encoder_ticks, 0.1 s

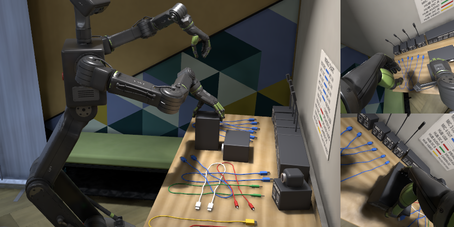R joints 71 20 -79 91 -145 92 -96, 563 -63 143, 0 -1 -100, 95 -31 0, 96, tips 15 -22 118, 21 114 119, 4 105 125, -12 104 121, -28 106 101. L joints 105 23 -76 88 -110 95 -118, 550 60 410, 0 0 -100, -100 0 0, 20, tips 15 -29 125, 21 -64 125, 4 -64 125, -12 -65 122, -28 -67 109. Torso joints 462. Base. Camera 76 -1707 794, 17 92 -35, 98 -18 0
2854,2272,1152,3078,395,3094,959,96,15,-22,118,21,114,119,4,105,125,-12,104,121,-28,106,101,3243,2308,1187,3054,791,3124,707,20,15,-29,125,21,-64,125,4,-64,125,-12,-65,122,-28,-67,109,462,0,0,2048

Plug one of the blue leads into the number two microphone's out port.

2854,2272,1152,3080,395,3095,960,76,16,16,126,20,97,124,4,95,127,-12,105,122,-28,103,103,3243,2308,1187,3055,791,3124,707,20,15,-29,125,21,-64,125,4,-64,126,-12,-65,122,-28,-67,109,462,0,0,2048
